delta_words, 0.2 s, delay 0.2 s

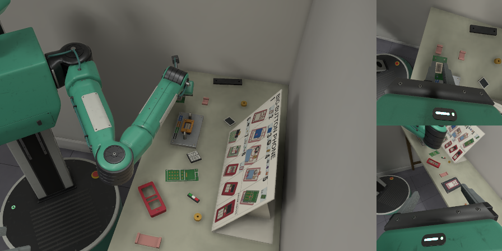R -400 829 365, 64 61 47, 75 -37 -55, 110. L -26 1024 1050, 6 84 53, 99 1 -12, 18. Base. Camera 1126, 0 76 65, 100 0 0

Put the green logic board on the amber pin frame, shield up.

R left 1 tipaway 0 L right 6 down 2 near 97 cw 5 close 7 B500500500
